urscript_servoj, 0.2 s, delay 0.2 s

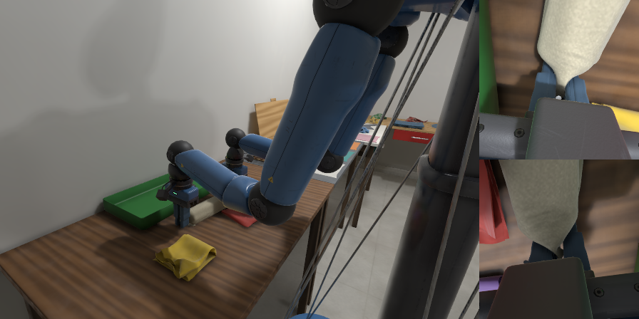R joints -15 9 93 0 -100 -75, 482 -106 16, 3 1 -100, 100 0 3, 14. L joints -10 11 90 0 -100 -80, 502 143 16, 2 0 -100, -100 0 -2, 12. Torso joints 679. Base. Camera -2 626 456, 50 -80 -32, -84 -54 4
servoj([-0.2668, 0.1559, 1.6242, -0.0001, -1.7534, -1.3041]) # right
rq_move(218) # right
servoj([-0.1741, 0.1893, 1.5778, -0.0068, -1.7472, -1.3969]) # left
rq_move(222) # left
set_torso([0.679])
set_base([0.000, 0.000, 0.0000])

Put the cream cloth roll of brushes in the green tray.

servoj([-0.2667, 0.1565, 1.6233, 0.0003, -1.7528, -1.3041]) # right
rq_move(232) # right
servoj([-0.1740, 0.1900, 1.5759, -0.0068, -1.7463, -1.3970]) # left
rq_move(230) # left
